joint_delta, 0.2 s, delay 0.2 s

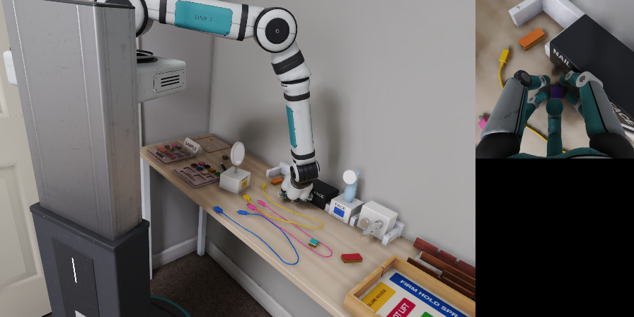R joints 59 85 79 -97 -42 164, 475 -377 24, 63 23 -74, -31 -80 -51, 35, tips 0 -26 147, 25 -8 147, 17 23 147, 12 -17 93, -20 -6 147. Torso joints 930. Base. Camera -567 -613 625, 83 38 -42, 45 -89 9

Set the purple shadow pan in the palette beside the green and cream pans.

R499502498502501499497t500500500i500500500m497495500r500500501l506502500 B500500500
